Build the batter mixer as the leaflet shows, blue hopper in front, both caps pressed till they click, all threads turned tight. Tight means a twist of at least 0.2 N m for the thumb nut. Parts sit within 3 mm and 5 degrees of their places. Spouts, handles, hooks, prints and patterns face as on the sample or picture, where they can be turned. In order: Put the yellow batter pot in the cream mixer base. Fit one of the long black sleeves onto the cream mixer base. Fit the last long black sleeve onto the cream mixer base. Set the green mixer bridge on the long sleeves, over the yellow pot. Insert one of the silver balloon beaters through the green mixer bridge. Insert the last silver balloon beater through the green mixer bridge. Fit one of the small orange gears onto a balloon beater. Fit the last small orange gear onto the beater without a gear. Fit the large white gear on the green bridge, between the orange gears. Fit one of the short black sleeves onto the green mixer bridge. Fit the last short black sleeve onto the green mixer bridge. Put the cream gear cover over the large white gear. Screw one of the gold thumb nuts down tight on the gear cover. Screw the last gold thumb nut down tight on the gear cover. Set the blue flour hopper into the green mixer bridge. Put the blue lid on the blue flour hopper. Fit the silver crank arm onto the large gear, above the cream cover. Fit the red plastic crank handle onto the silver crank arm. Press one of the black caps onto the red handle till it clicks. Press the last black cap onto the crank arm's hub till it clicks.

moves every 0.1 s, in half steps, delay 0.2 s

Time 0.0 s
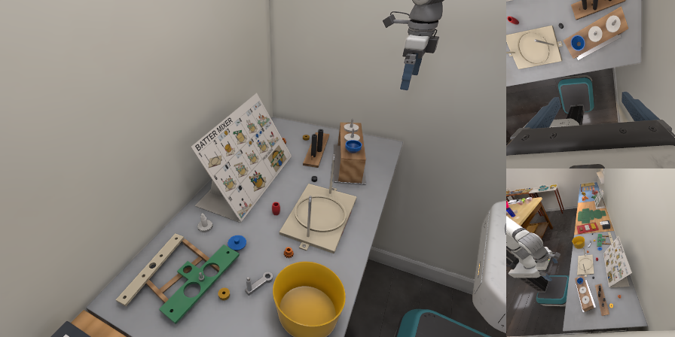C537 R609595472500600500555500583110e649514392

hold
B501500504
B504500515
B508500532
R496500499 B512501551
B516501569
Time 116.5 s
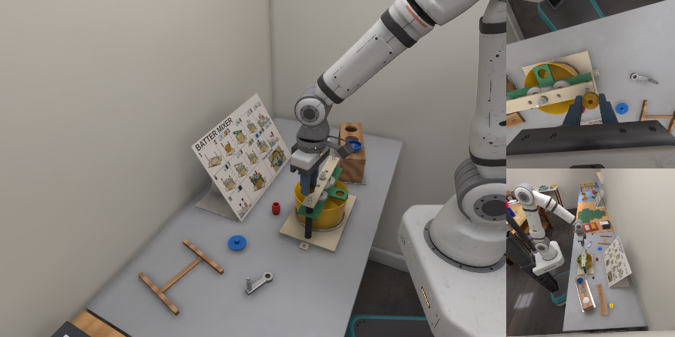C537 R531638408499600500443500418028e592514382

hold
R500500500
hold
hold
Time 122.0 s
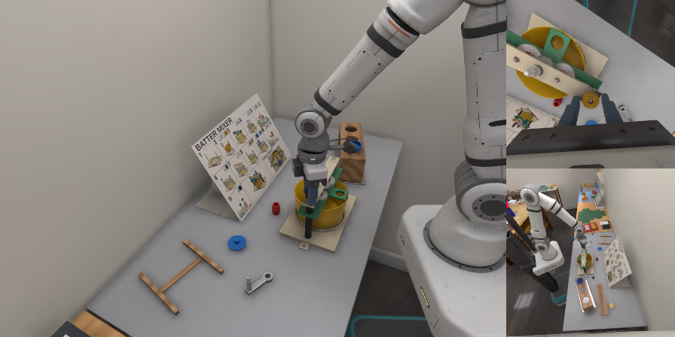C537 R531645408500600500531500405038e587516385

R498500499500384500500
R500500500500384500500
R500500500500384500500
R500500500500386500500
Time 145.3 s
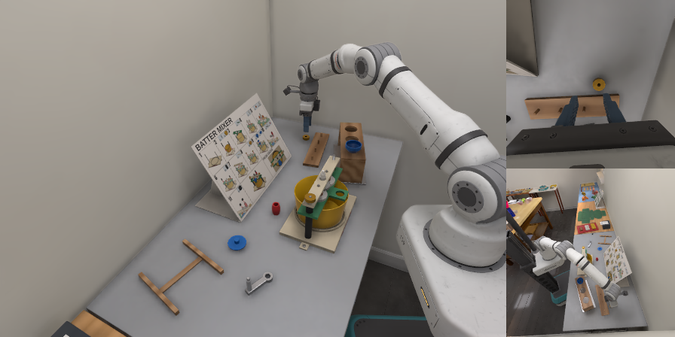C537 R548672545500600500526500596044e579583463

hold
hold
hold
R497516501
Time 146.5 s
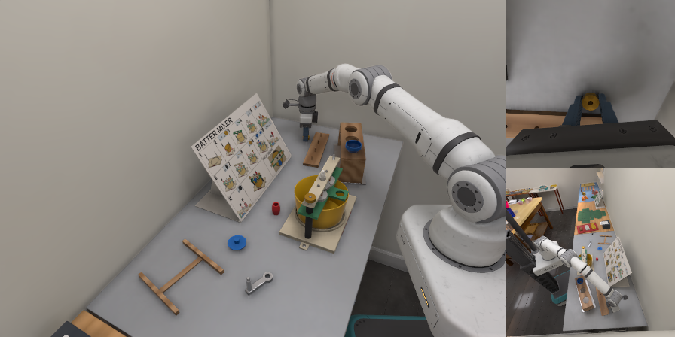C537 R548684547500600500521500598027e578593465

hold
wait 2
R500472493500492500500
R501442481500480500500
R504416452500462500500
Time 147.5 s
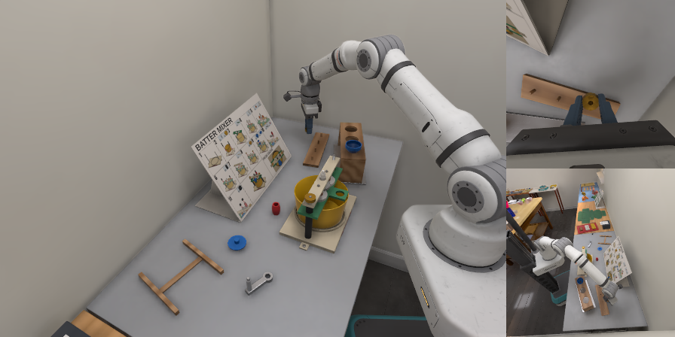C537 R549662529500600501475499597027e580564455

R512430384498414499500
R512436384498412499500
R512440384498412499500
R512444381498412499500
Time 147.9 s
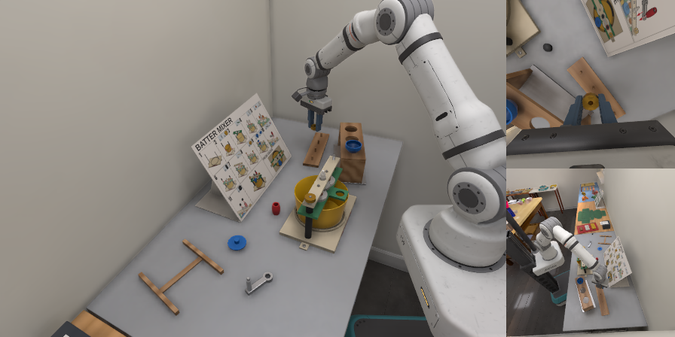C537 R551650508500600501428500569027e584540437

R511446379498412499500
R510450376498414499500
R512456374497418501500
R513468373497426501500
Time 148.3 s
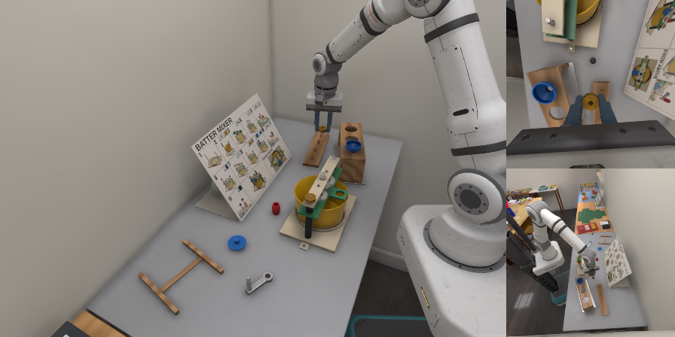C537 R553638482500600502401500513027e589525416

R512482377498434499500
R508508408498450499500
R504528445498468499500
R502532477497484501500
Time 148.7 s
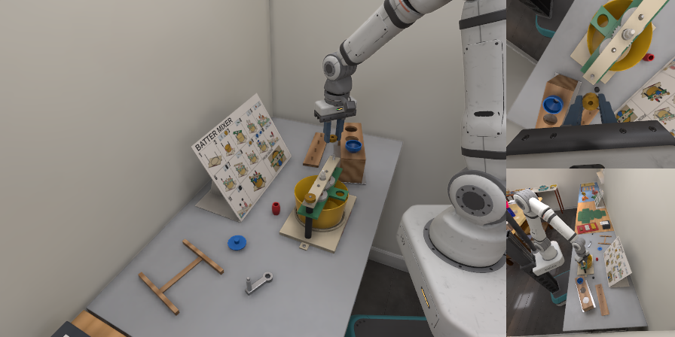C537 R556635457500600502406501466027e596516399

R500522493
R501510498
hold
hold
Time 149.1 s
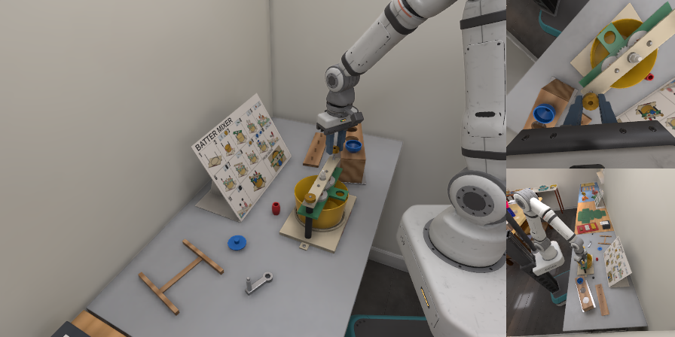C537 R556640454500600501409500459027e595517400

hold
R498502499
R498506499
R500508500501500498500
R500510500
R500510500
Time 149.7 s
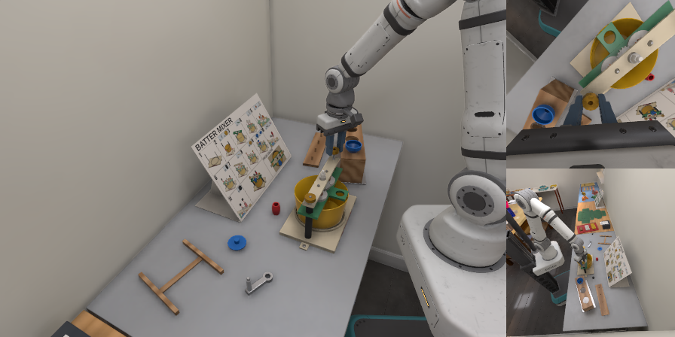C537 R556641454500600501409500459027e594517401

R500510500
R500510500
R500512500
R500512500
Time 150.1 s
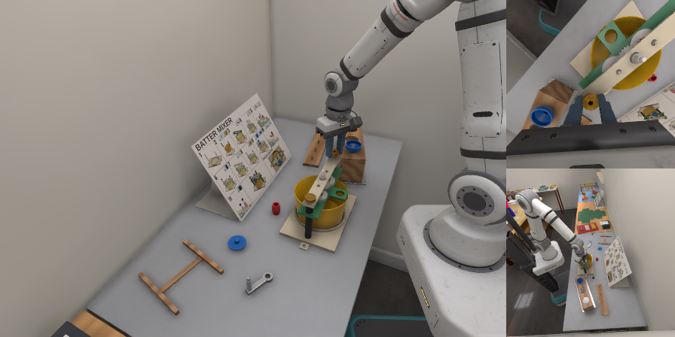C537 R556643454500600501409501459027e593518402

hold
R500500500
hold
hold
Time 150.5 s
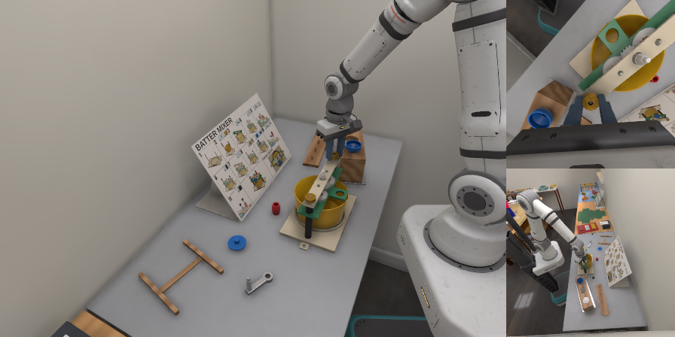C537 R556645454500600501409501459027e592518403

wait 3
R500500500500508500500
R499500502500546500500
R499500502499588502500
R499500502499610502500
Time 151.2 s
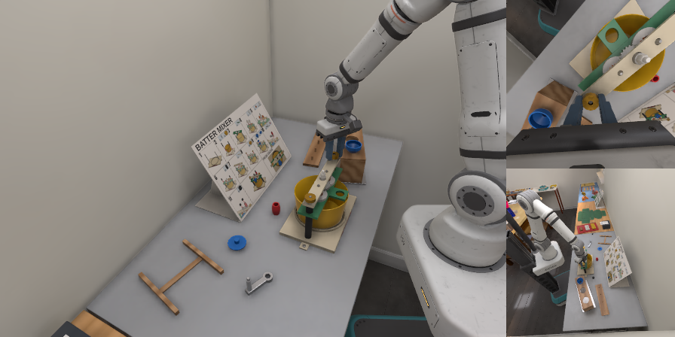C537 R556645454500600501406501465027e592518403

R499500502500614500500
R499500502500614500500
R499500502500614500500
R499500502500614500500
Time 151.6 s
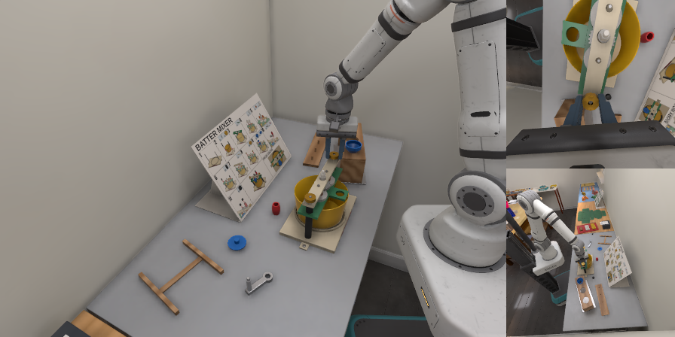C537 R556645454501600500409501542026e592519403

R499500502500614500500
R499500502500616500500
R499500502500616500500
R499500502500614500500
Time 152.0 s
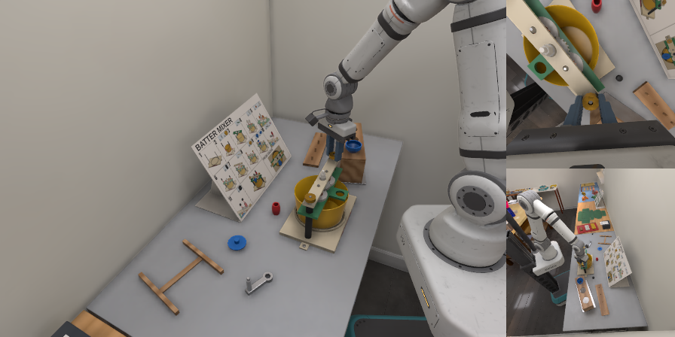C537 R556645454500600499471501596026e592519403

R499500502500614500500
R499500502500614500500
R499500502500614500500
R499500502500614500500
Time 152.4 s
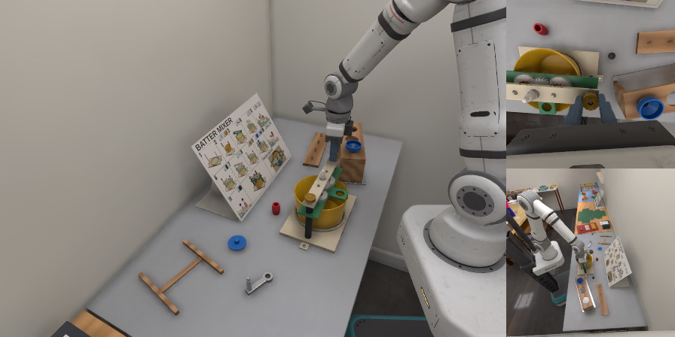C537 R556645455500600499552501586027e592519404

R499500502500616500500
R499500502500616500500
R499500502500614500500
R499500502498614499500
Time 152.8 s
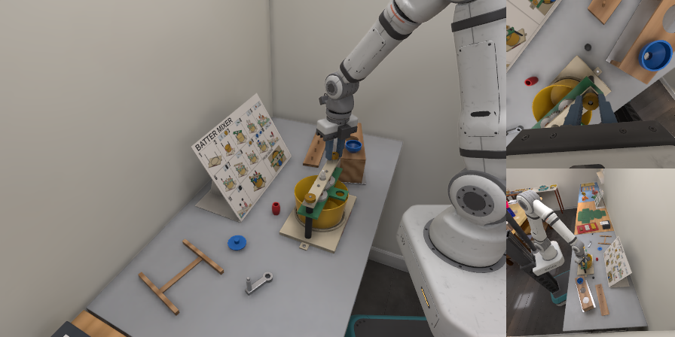C537 R556645455499600500598501518027e593519403

R499500502498614499500
R499500502498614499500
R499500502498614499500
R499500502498614499500
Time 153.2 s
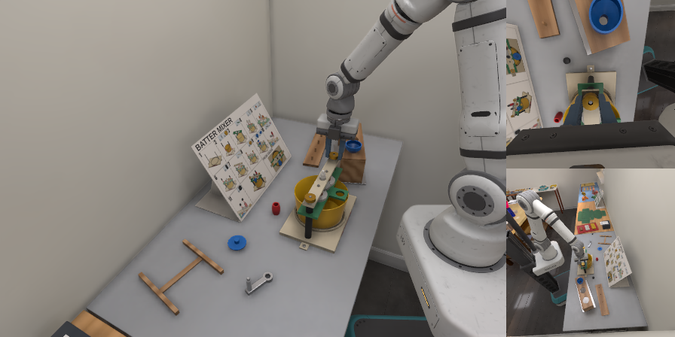C537 R556645455499600500572501431027e593518403

R499500502498616499500
R499500502497616501500
R499500502499614502500
R499500502499614502500
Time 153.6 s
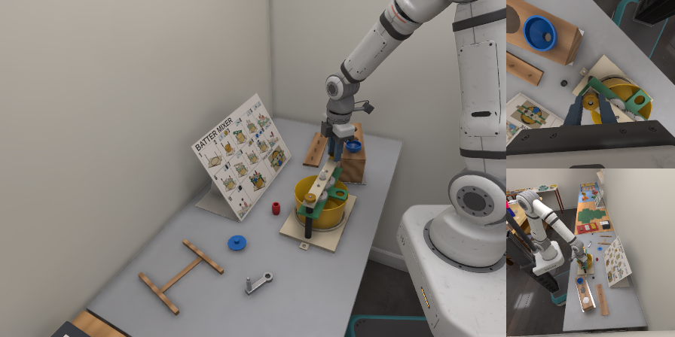C537 R556645455499600501496501400027e593518403

R499500502499606502511
R499498502497568501500
R498496503497526501500
hold
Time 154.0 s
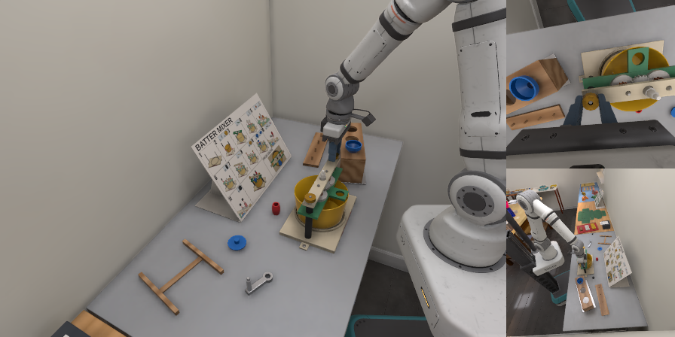C537 R556645455500600501435501424031e592518403

hold
hold
hold
hold
R501500498500454500500
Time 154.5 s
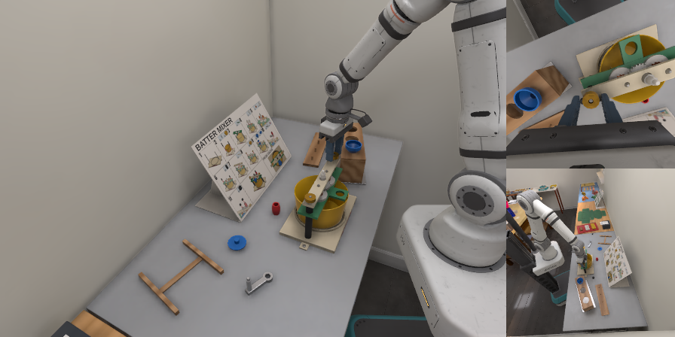C537 R556645455500600500431500427037e592518403

R501500498500406500500
R501498498500386500500
R501498498500384500500
R500500500499384502500
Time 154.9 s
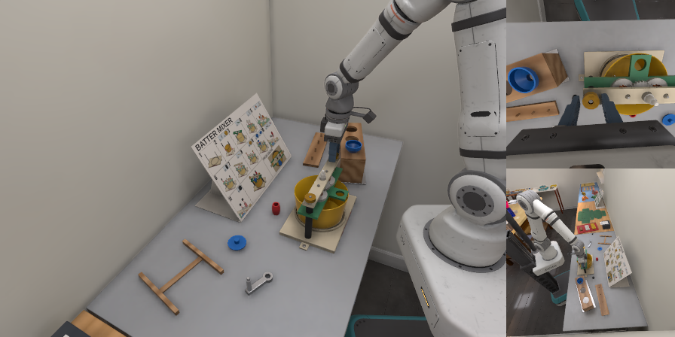C537 R556645455500600500479500402037e593518403

R500500500499386502500
R500500500500386500500
R500500500500384500500
R500500500500384500500
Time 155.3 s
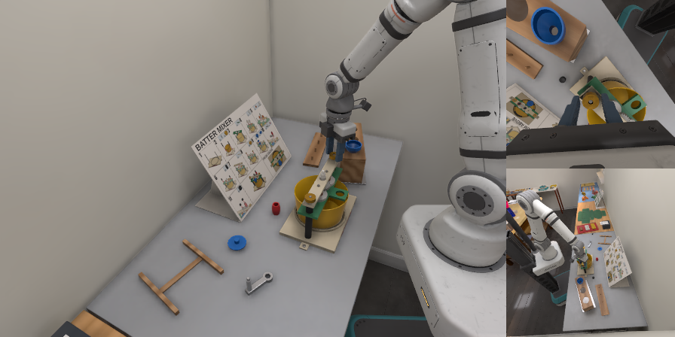C537 R556645454500600500559500419037e593518403

R500500500500386500500
R501500498500386500500
R500500500500384500500
R500500500500384500500
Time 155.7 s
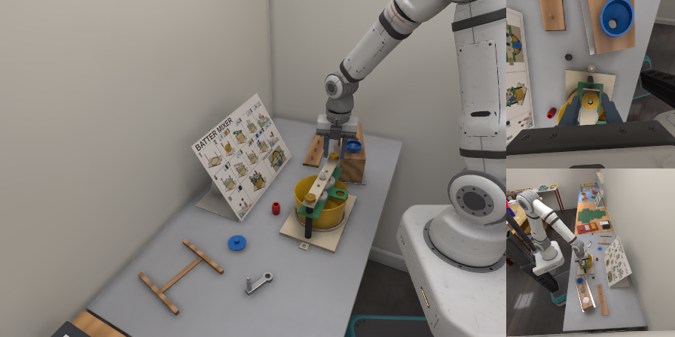C537 R556645454500600500600500501037e593518403

R500498500500384500500
R500498500500386500500
R500500500500386500500
R500500500500384500500
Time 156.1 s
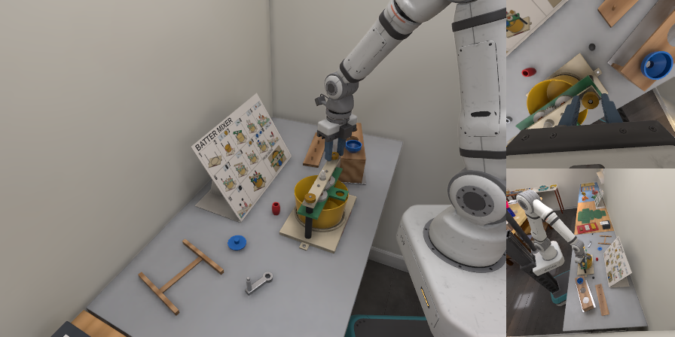C537 R556645454500600500565500576037e593518403

R500500500500384500500
R500500500500386500500
R500500500500386500500
R500500500500384500500
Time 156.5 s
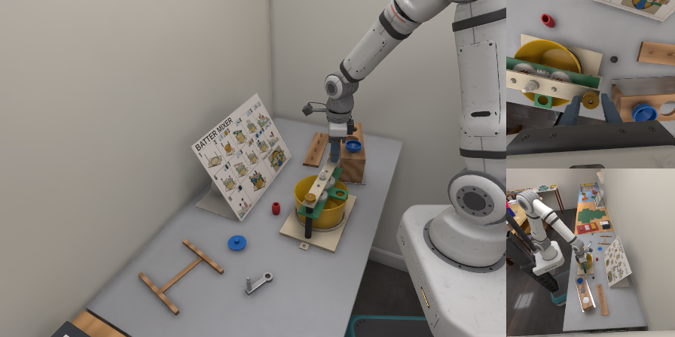C537 R556645454500600500486500599037e593518403

R500500500500384500500
R500500500500386500500
R500500500500386500500
R500498500500384500500
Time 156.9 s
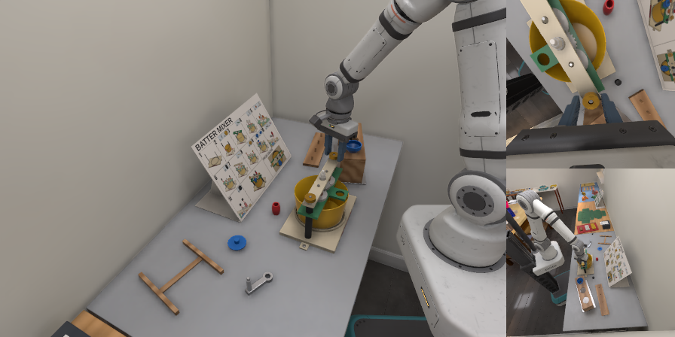C537 R556645454500600500423500564037e593518403

R500498500500384500500
R499500502499386502500
R499500502499394502485
R500502500500432500500
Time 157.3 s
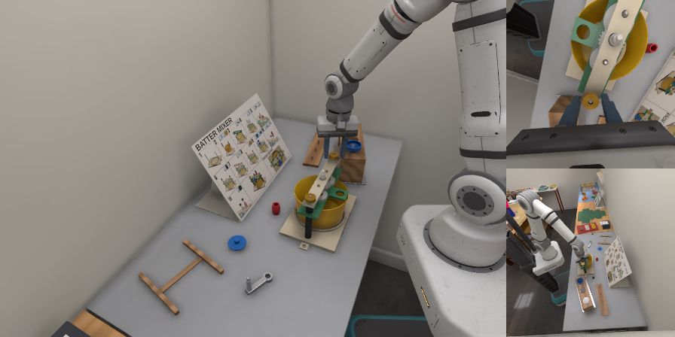C537 R556645454500600500401500484037e593518403

R501502498500482500500
R501502498500542500500
R500500500500590500500
R500500500500612500500
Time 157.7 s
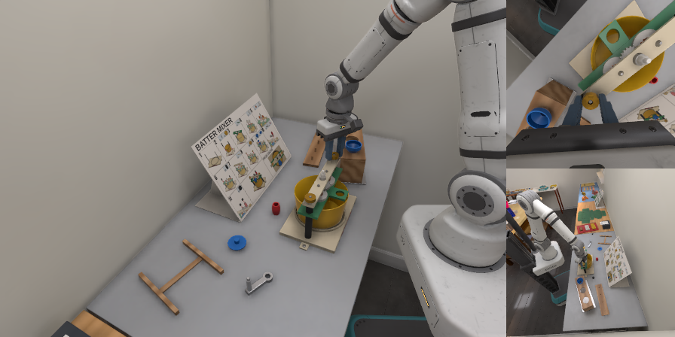C537 R556645454500600500405500468028e593518403

R500500500500614500493
R500500500500614500504
R500500500500616500500
R500500500500616500500
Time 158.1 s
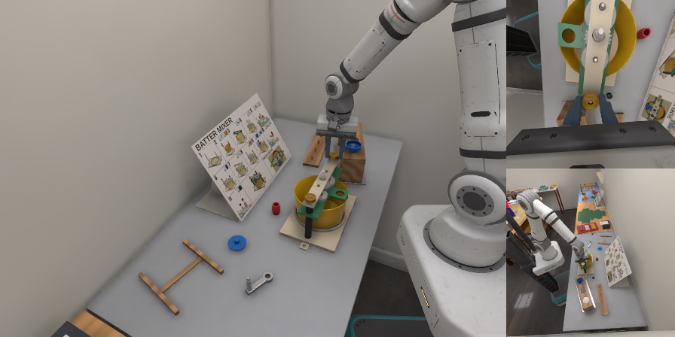C537 R556645454500600500418500557028e593518403

R500500500500616500500
R501500498500616500500
R501500498500614500500
R501500498500614500500
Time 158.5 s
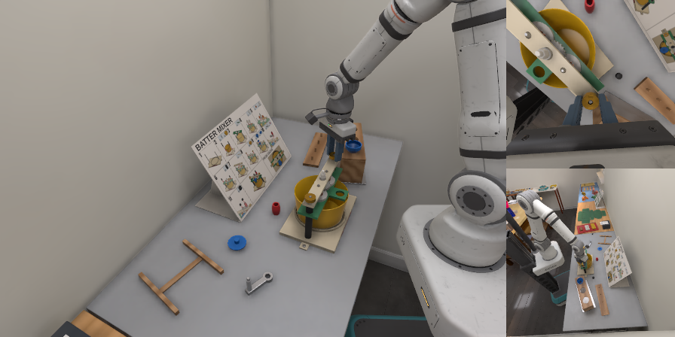C537 R556645454499600500479499598028e593518403

R501500498498616499500
R501500498498616499500
R501500498500616500500
R500500500500614500500
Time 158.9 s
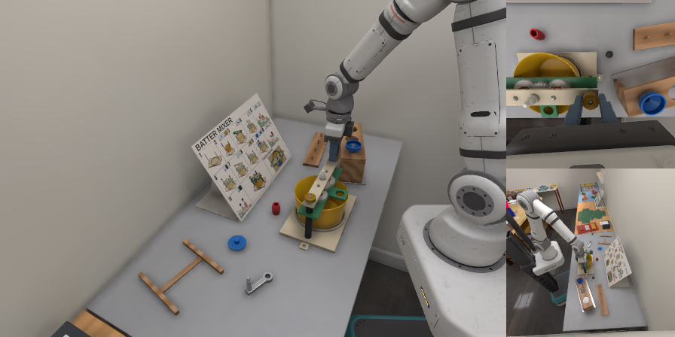C537 R556645454500600500567500574028e593518403

R500500500498614499500
R500500500500616500500
R500500500500616500500
R500500500500616500500
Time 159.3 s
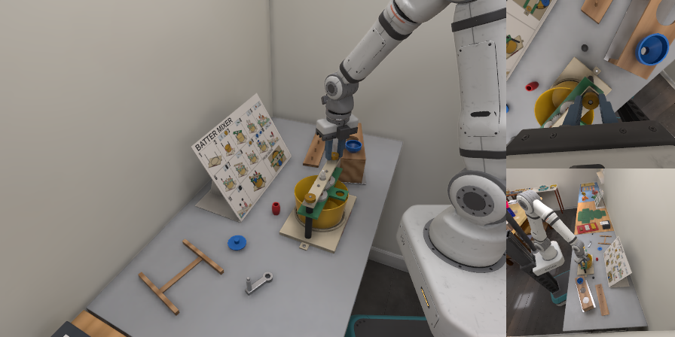C537 R556645454500600500600500510028e592518403

R500500500500616500500
R500500500500614500500
R500500500500614500500
R500500500500616500500
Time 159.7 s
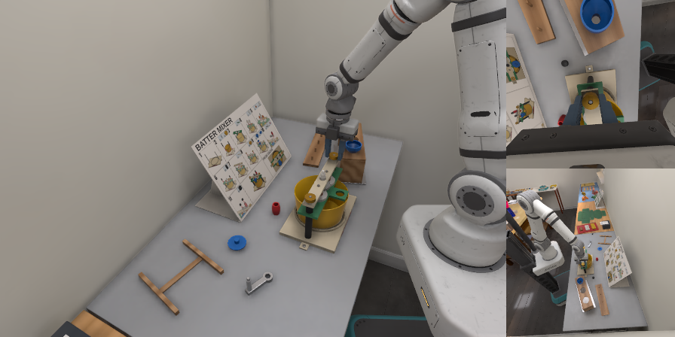C537 R556645454500600500573500432028e592518403

R500500500500616500500
R500500500500616500500
R500500500500614500500
R500500500500614500500
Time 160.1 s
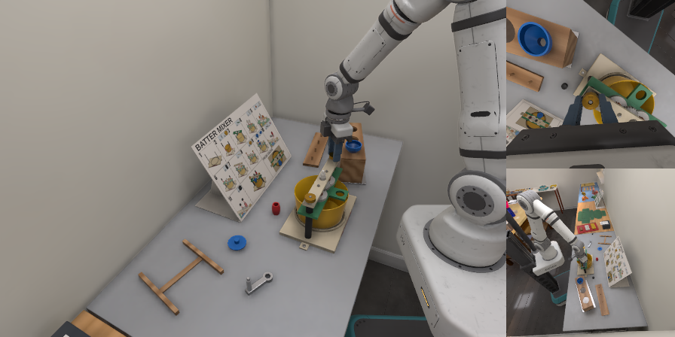C537 R556645454500600500497500400028e592518403

R500500500500608500510
R500500500500568500500
R500498500500526500500
hold
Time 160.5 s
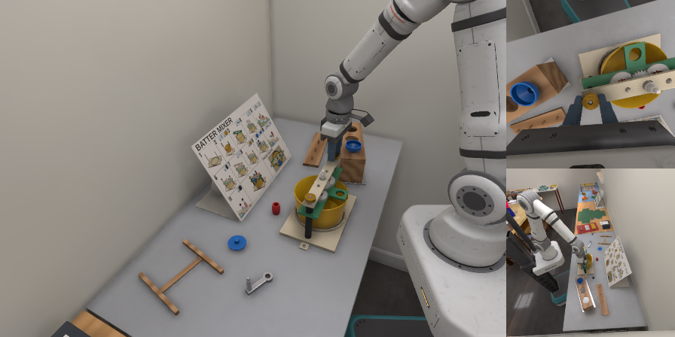C537 R556645454500600500433500426032e592518403

hold
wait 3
R500500500500454500500
R500500500500406500500
R500500500500386500500
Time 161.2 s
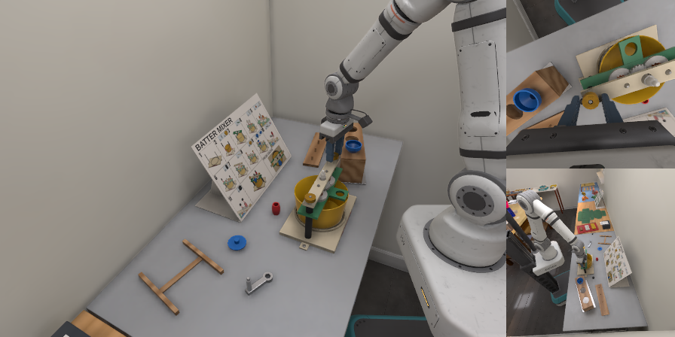C537 R556645454500600500434500425038e592518403

R500500500500384500500
R500500500500384500500
R500500500499386502500
R500500500499386502500
